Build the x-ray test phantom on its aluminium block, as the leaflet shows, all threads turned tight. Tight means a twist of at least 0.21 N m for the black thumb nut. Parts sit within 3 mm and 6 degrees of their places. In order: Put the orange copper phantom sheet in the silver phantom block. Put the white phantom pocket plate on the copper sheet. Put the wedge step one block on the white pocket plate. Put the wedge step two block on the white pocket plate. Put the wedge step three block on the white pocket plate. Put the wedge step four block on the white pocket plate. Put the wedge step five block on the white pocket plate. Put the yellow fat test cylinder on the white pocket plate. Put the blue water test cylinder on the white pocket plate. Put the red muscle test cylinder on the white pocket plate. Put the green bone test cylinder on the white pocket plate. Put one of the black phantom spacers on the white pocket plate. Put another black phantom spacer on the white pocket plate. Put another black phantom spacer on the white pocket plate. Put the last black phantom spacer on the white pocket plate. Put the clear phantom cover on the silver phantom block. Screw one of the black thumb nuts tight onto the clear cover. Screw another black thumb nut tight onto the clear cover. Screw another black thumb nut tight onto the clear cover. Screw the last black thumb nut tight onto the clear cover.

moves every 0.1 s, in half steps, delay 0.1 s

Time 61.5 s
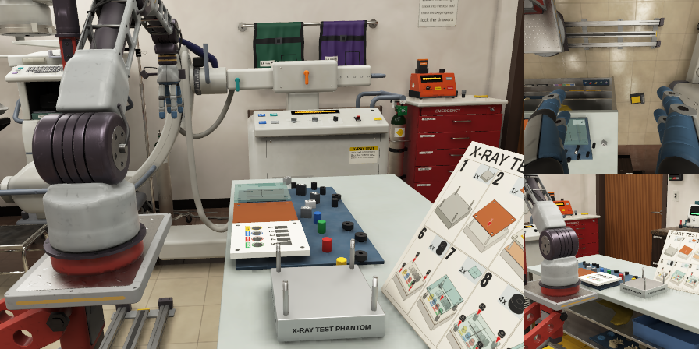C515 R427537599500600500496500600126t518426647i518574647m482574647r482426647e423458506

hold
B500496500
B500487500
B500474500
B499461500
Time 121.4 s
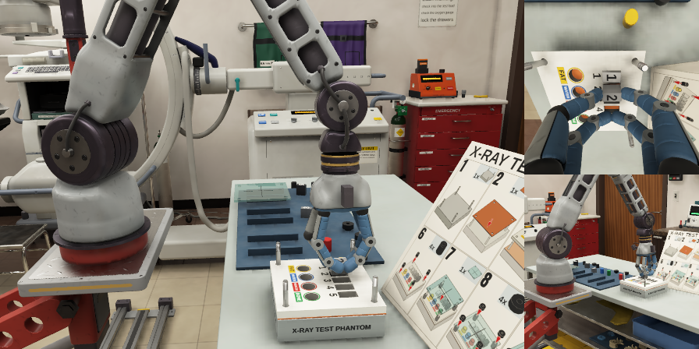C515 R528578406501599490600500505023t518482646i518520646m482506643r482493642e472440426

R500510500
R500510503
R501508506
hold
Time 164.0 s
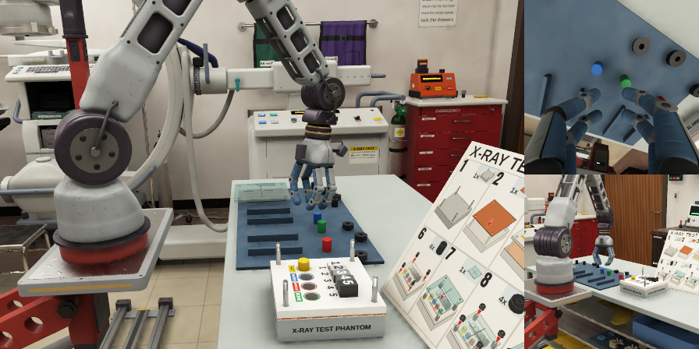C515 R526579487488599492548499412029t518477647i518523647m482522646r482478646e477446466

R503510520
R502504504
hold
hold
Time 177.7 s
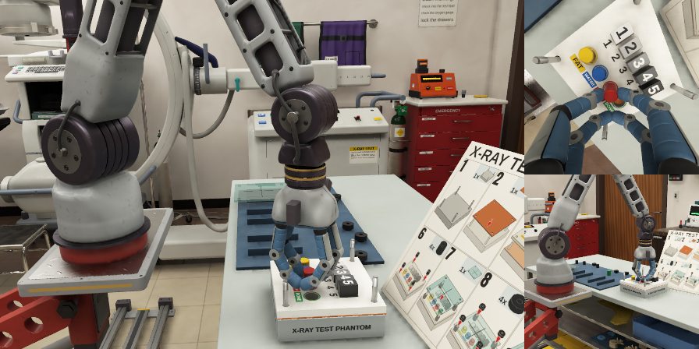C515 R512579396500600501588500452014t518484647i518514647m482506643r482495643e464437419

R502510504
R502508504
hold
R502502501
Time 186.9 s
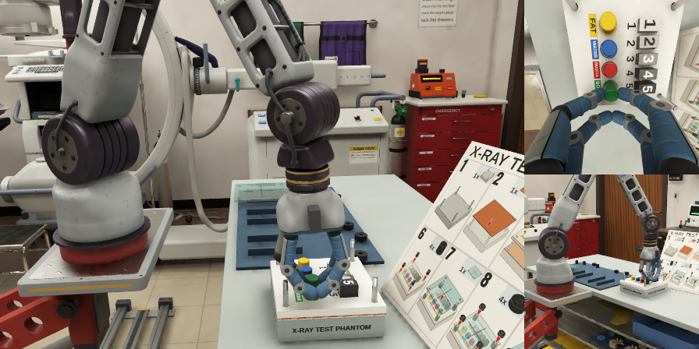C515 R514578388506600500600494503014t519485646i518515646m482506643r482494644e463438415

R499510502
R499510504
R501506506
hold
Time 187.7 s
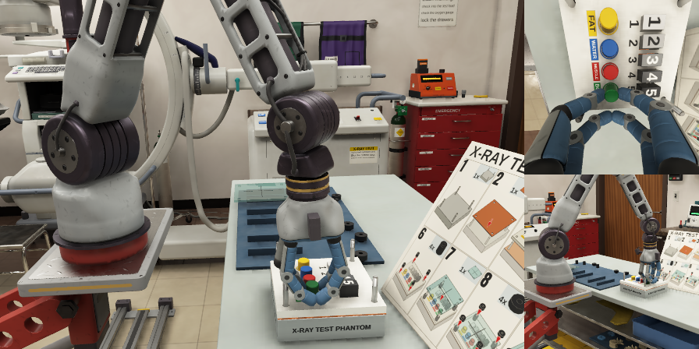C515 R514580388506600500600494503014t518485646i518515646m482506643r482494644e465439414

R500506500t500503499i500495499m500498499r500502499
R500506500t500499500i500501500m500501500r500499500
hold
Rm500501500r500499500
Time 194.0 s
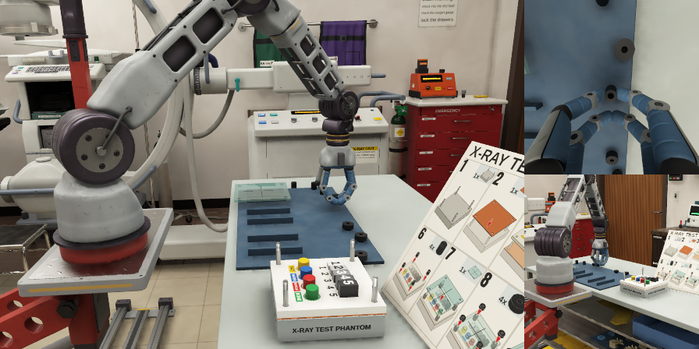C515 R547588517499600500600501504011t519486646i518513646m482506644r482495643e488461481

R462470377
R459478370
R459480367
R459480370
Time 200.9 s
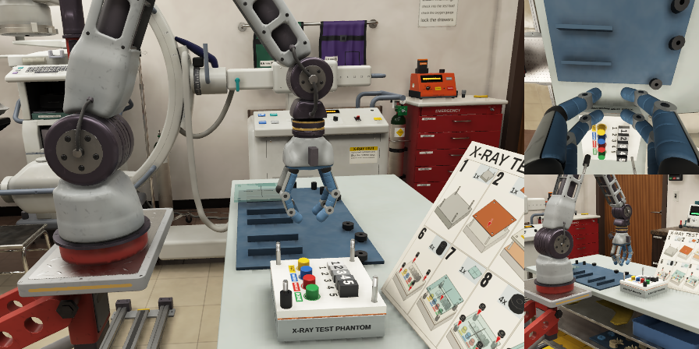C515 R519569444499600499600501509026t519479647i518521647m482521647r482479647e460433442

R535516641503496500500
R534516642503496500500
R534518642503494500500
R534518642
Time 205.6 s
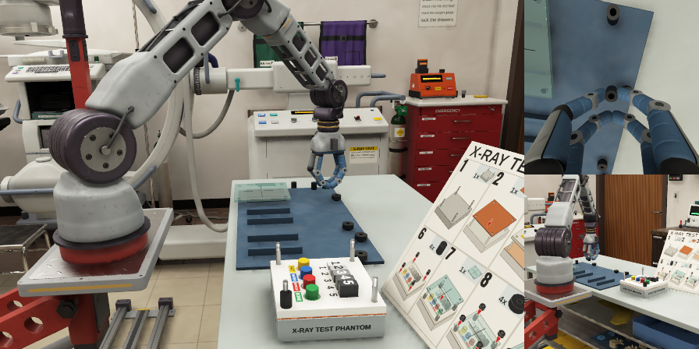C515 R544582532500600500598500521011t518486646i518514646m482506643r482494643e485463489

R496478355
R494480356
R494478356
R494478356
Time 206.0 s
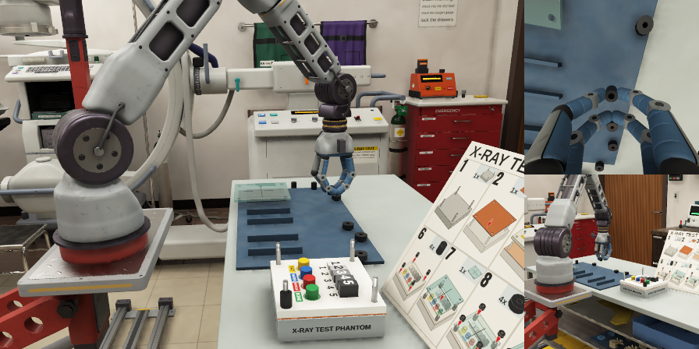C515 R543578503500600500598500521011t518486646i518514646m482506643r482494643e482452473

R496478355497502500500
R496478358
R496478358
R494478356500500500500
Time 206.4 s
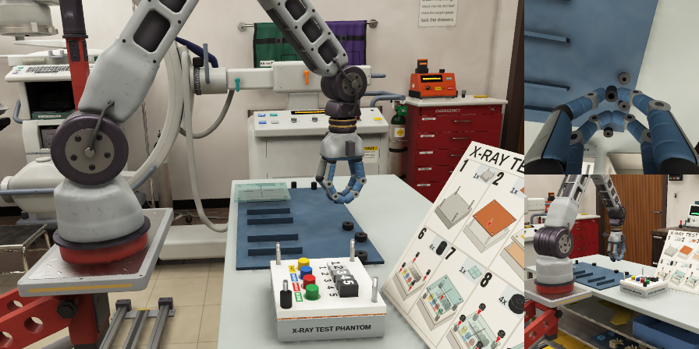C515 R542573473500600500598500521011t518486646i518514646m482506643r482494643e478444457

R494478356
R494478356
R494478356
R494478356
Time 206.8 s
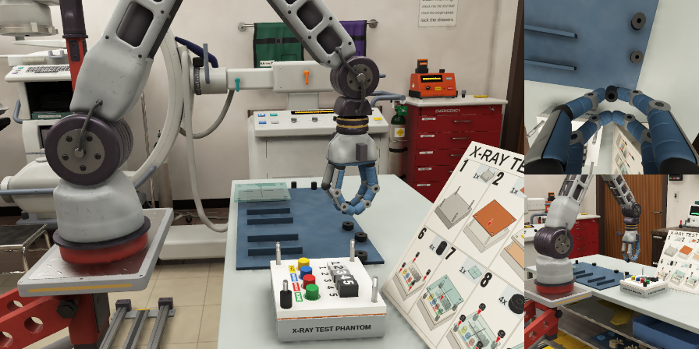C515 R541569447500600501598500521011t518486646i518514646m482506643r482494643e473440443

R495480362i499484494
R497486366497502500500i499484494
R497492366i499484493
R496498360i499483493
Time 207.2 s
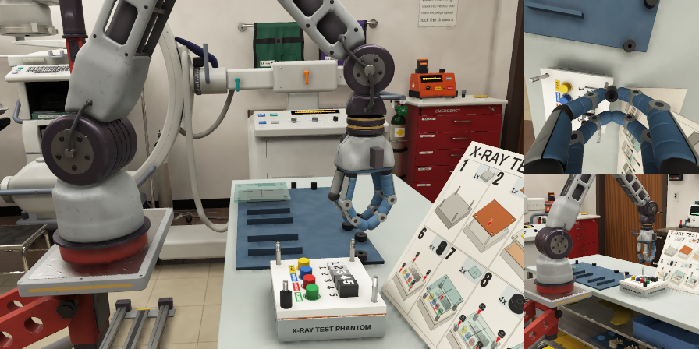C515 R539565419500600501598500520011t518486646i518514646m482506643r482494643e470438431

R496502365i499483493
R495506379i498484493
R496514408i498484493
R499518437i498484493
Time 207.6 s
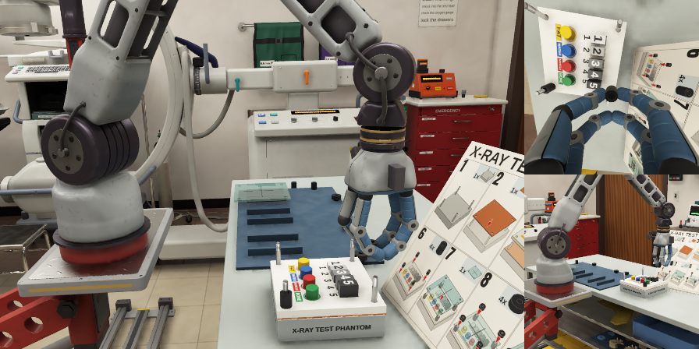C515 R538565389500600500598500520011t518486646i518514646m482506643r482494643e472441419

R498516469i498484493
R501508488i498484493
Ri498484493
Ri498484493
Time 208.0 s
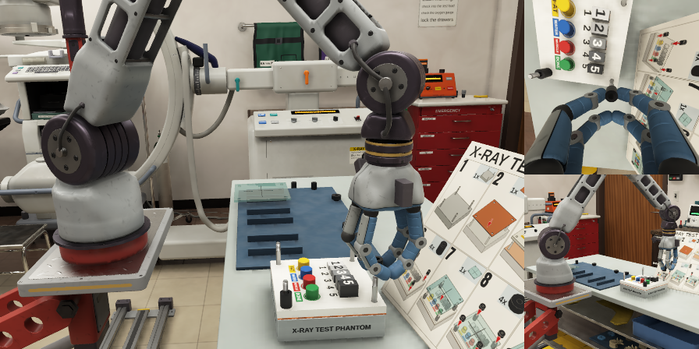C515 R538568383500600500598500520011t518486646i518514646m482506643r482494643e473443414

Ri498484493
Ri498484493
Ri498484493
Ri498484494
Ri498484494
Ri498484493
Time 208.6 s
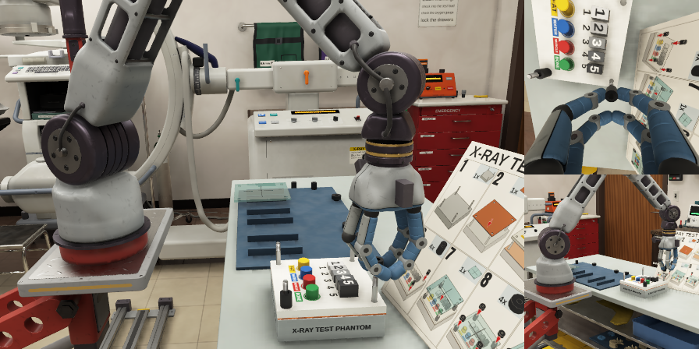C515 R538568383500600500598500520011t518486646i518514646m482506643r482494643e474443414

Ri498483493
R499504502i498483493
R499508504502500501500i498484493
R499510504i498484493
R500512500i498484493
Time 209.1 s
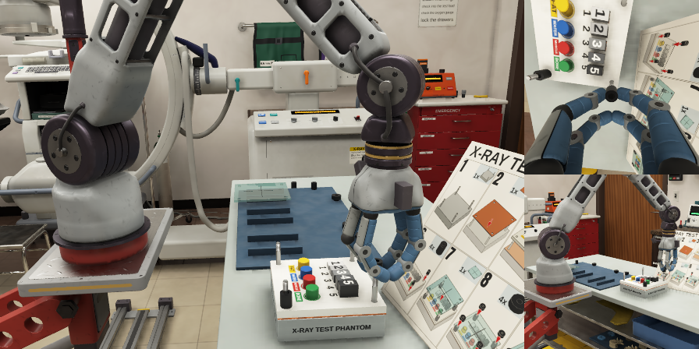C515 R538569383500600500598500520011t518487646i518514646m482506643r482494643e474444414

R500512500i497484493
R500512500i497484493
Ri497484493
Ri497484493
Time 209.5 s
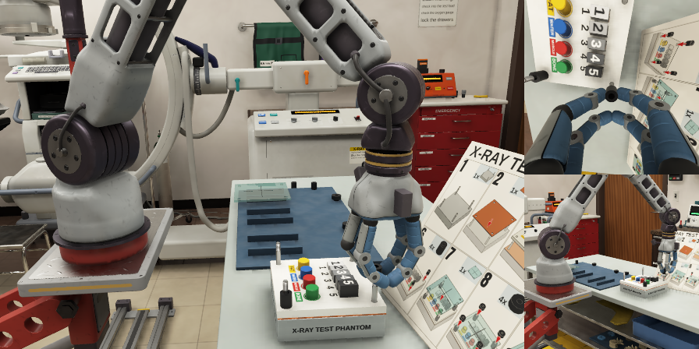C515 R538571383499600500598501520011t518486646i518514646m482506643r482494643e475445413

R500500500i497484493
Ri497484494
R500502500i497484494
R500514500i497484493
R500528500i497484493
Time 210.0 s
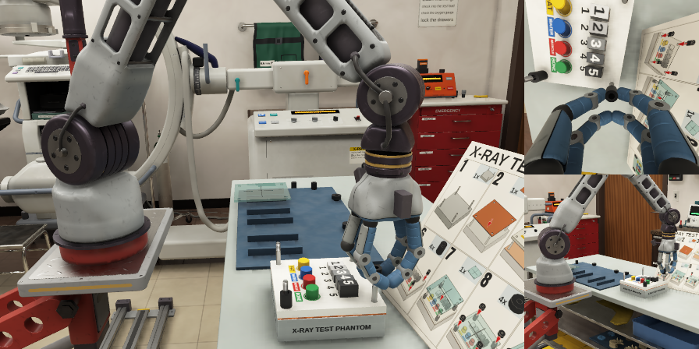C515 R538572383499600500598501520011t518487646i518514646m482506643r482494643e475445413

R500534500i497484493
R500532500i497484493
R500524500i497484493
R500518500t500510496i497487495m500493497r500507497
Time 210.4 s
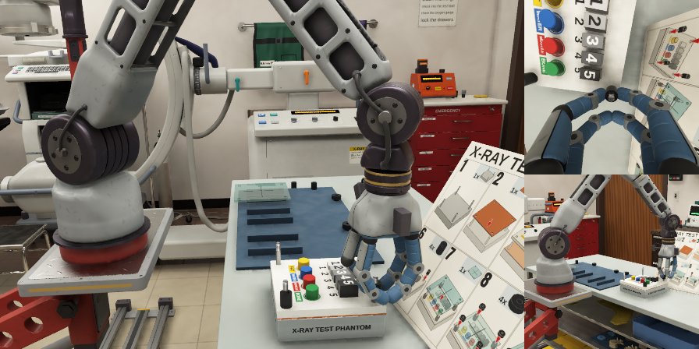C515 R538578383499600500598501520011t518486646i518514646m482506643r482494643e479447412

R500510500t500504499i499495499m500497499r500503499
R500506500t500499500i500501500m500501500r500499500
hold
Rt500499500m500501500r500499500
Rt500499500i500501500m500501500r500499500
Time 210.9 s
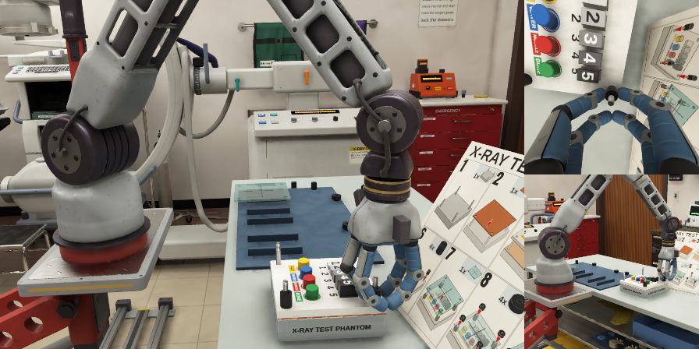C515 R538580383499600500598501520015t518485647i518516647m482507644r482493644e480448411

Rt500497500i500502500m500502500r500498500
Rt500494500i500506500m500508501r500491501
Ri500505500m500510502r500490502
Rt500498500i500503500m500509502r500491502
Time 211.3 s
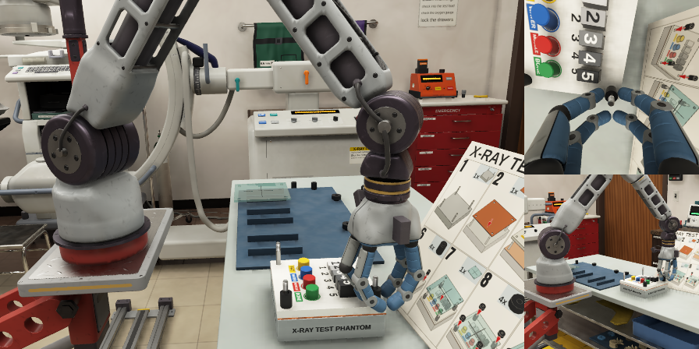C515 R538580383499600500598501520020t518482647i518518647m482510644r482490644e480448411

R500492500m500506502r500494502
R500466500m500504501r500496501
R500442507
R498436526500502500500
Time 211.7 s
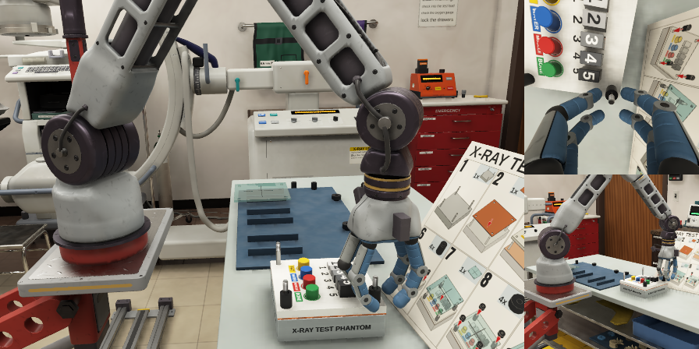C515 R538578383499600500598501520025t518479647i518521647m482519646r482481646e479447412

R500448554
R500464594500504500500
R502480626500508500500
R501490640500508500500
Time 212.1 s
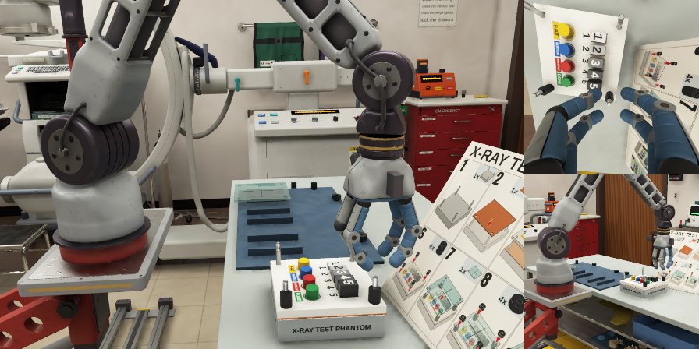C515 R538567394500600500598500518025t518479647i518521647m482521647r482479647e472441420

R500496637502508501500
R499504636502508501500
R500510634502508501500
R500514637500506500500
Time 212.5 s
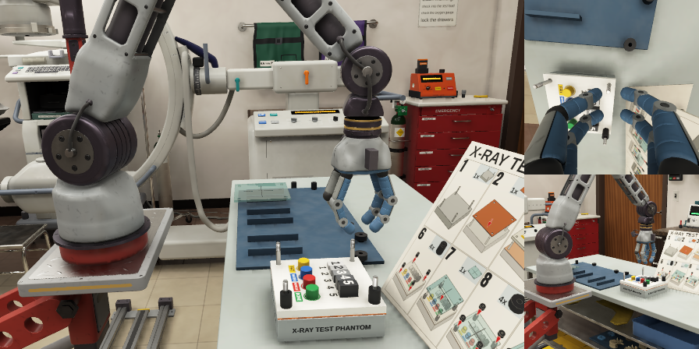C515 R538566422499600500599501512025t518479647i518521647m482521647r482479647e470438432

R500514637501506498500
R501514640503508500500
R499514639503508500500
R499516639502508501500
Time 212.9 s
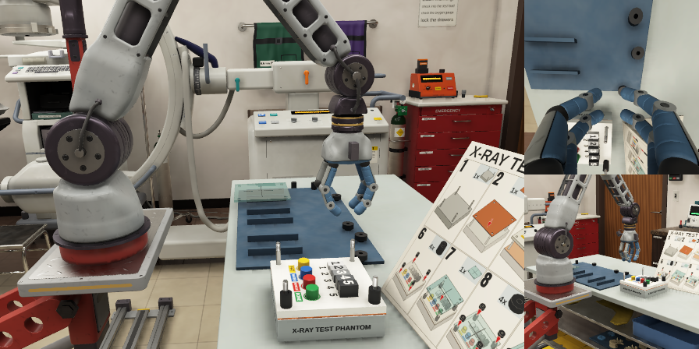C515 R538569451499600500600501507025t518479647i518521647m482521647r482479647e472439444

R499514639500506500500
R502516638501508498500
R501514640501508498500
R501516640503508500500
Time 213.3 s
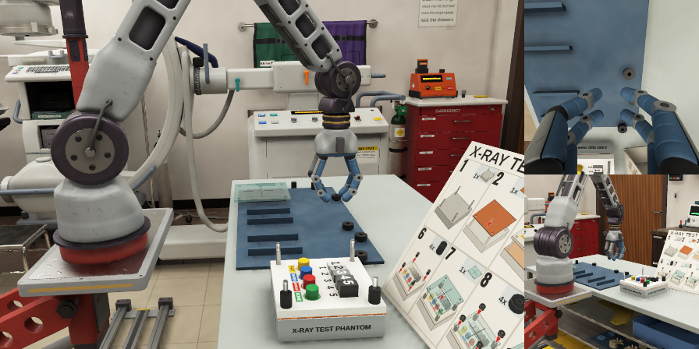C515 R538572479500600499600500502025t518479647i518521647m482521647r482479647e475442458

R499514639502506501500
R499514639502506501500
R501514640503508500500
R499514639501508498500
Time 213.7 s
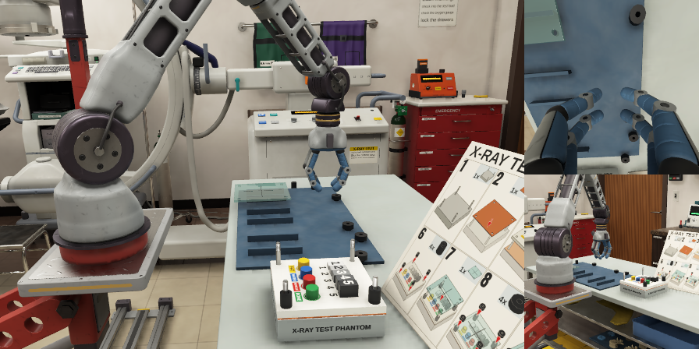C515 R539575508499600499600501497025t518479647i518521647m482521647r482479647e478449473

R500514637501508498500
R499516639500506500500
R500516634502506501500
R500516624503506500500
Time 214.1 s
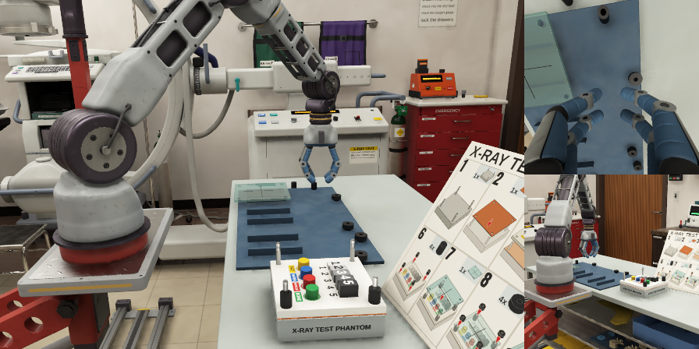C515 R539578536500600499600500491025t518479647i518521647m482521647r482479647e480459489

R500516607503506500500
R500516580501504498500
R500516550500504500500
R499510524
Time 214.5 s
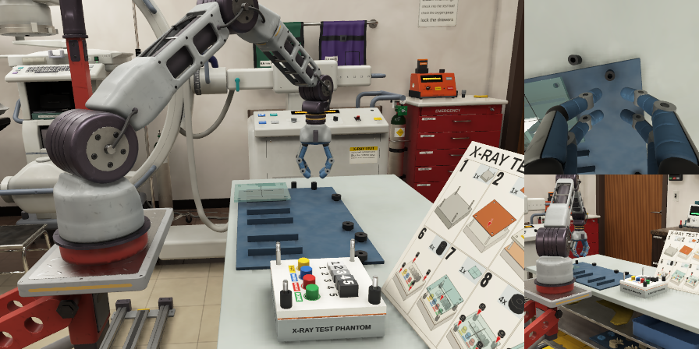C515 R539581559500600499599500487025t518479647i518521647m482521647r482479647e481471501

hold
hold
hold
hold
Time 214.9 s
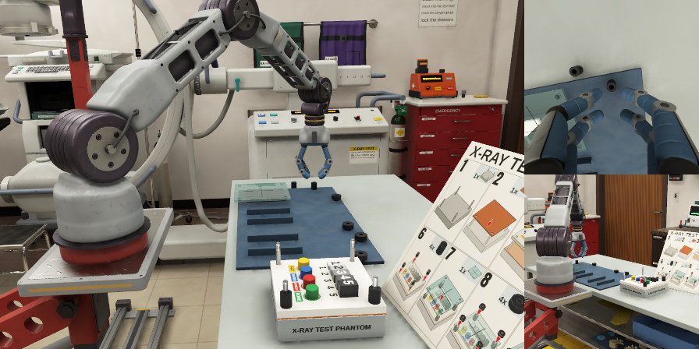C515 R539583562500600499599500486025t518479647i518521647m482521647r482479647e482473503

hold
hold
R501518498501500498500
R503534500
R503540500
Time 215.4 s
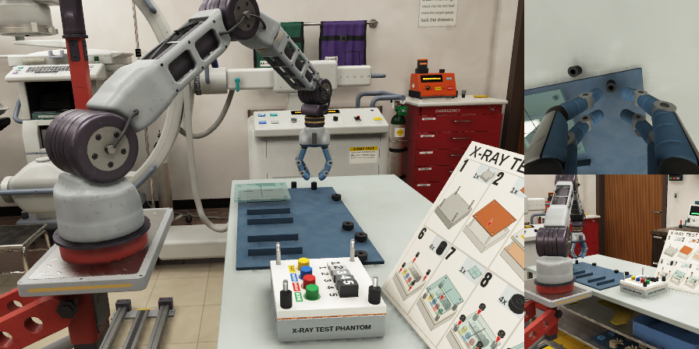C515 R539585562500600500599500486025t518479647i518521647m482521647r482479647e482473503

R500530500500498500500
R500522500
R500516500t500502500i500498500m500498500r500502500
R500510500t500505500i500495500m500495500r500505500
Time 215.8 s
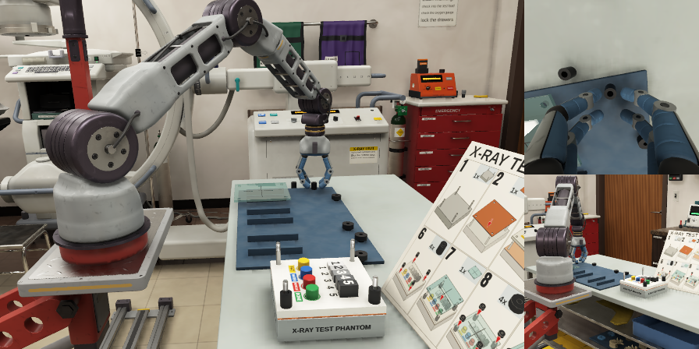C515 R539591562500600500599500487025t518479647i518521647m482521647r482479647e483476505

R500504500t500505500i500495500
Rt500505500i500495500m500495500r500505500
Rt500505500i500495500m500495500r500505500
Rt500503500i500497500m500495500r500505500
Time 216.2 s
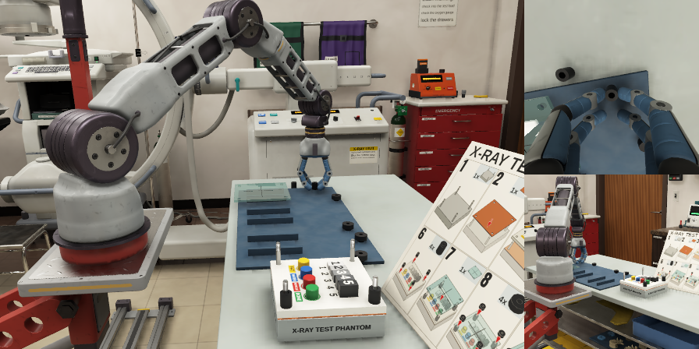C515 R539592562500600500599500487015t518485647i518516647m482515647r482485647e484477505

Ri500498499m500497500r500503500
Rt500506498i500492497m500495498r500505498
Rt500510496i500485494m500490495r500511495
Rt500513494i500481492m500486493r500514493
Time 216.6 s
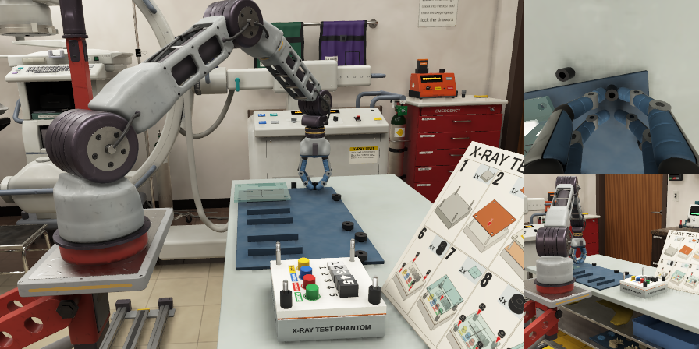C515 R539592562500600500599500487013t518486647i518515647m482510646r482490646e484477505

Rm500490495r500510495
Rt500513495i500481492m500490496r500510496
R498498499
R496480485
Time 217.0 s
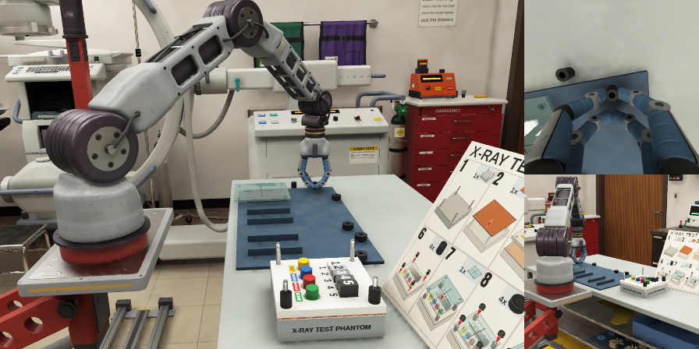C515 R539592562500600500599500487011t518487647i518515647m482506644r482494644e484477505

R492460464
R483454425
R473462393
R468470369500502500500
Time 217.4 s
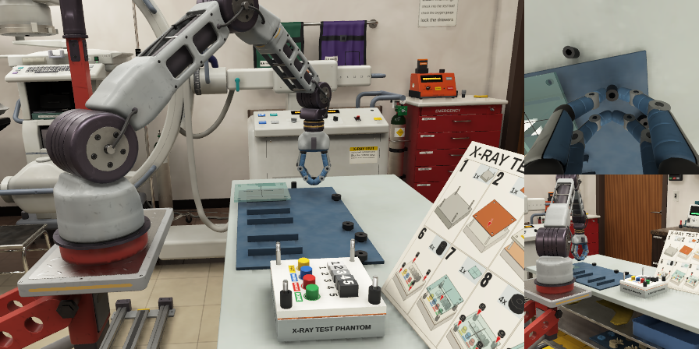C515 R537585551500600500599500487011t518487647i518515647m482506644r482495644e481469500

R467478363
R468482362
R468482362
R467480363
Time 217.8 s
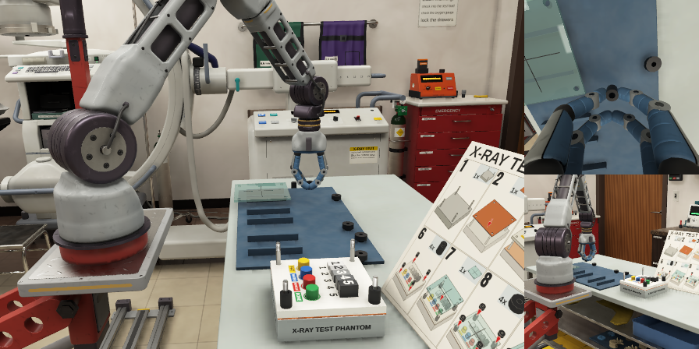C515 R530580523501600501599500486011t518487647i518515647m482506644r482495644e476453484

R465482362
R465482362
R468482362
R468480362
